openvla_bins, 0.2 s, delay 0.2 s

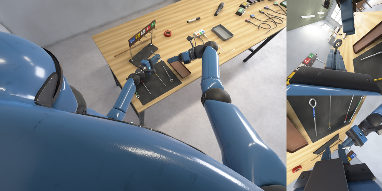R 178 -225 801, -76 8 64, -57 38 -73, 27. L 93 -251 817, 67 -69 28, 33 61 72, 6. Camera 772, 0 -41 -91

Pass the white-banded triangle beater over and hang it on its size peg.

132 129 128 145 129 105 72 128 117 130 114 139 106 1
